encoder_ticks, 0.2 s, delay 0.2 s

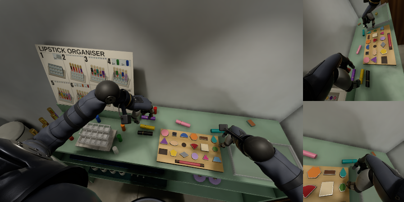R joints 33 43 -56 114 20 -71 75, 509 -145 55, 3 22 -97, 99 -16 -1, 25, tips 15 19 125, 15 74 126, 6 44 74, -10 40 66, -21 39 59. L joints 8 43 -11 134 51 -84 3, 409 200 147, 0 0 -100, -78 63 0, 24, tips 15 -20 124, 15 -74 125, 6 -44 74, -10 -40 66, -22 -39 59. Torso joints 753. Base. Camera 121 32 642, 60 27 -75, 41 -91 0
2421,2534,1408,3348,2280,1238,2897,25,15,19,125,15,74,126,6,44,74,-10,40,66,-21,39,59,2143,2540,1919,3573,2634,1096,2079,24,15,-20,124,15,-74,125,6,-44,74,-10,-40,66,-22,-39,59,753,0,0,2048

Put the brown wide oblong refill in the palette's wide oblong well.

2476,2507,1446,3178,2298,1262,2911,25,15,19,125,14,75,126,6,43,74,-10,40,65,-21,39,60,2144,2540,1919,3573,2634,1095,2079,24,16,-20,124,15,-73,125,6,-44,74,-10,-40,66,-21,-39,59,753,0,0,2048
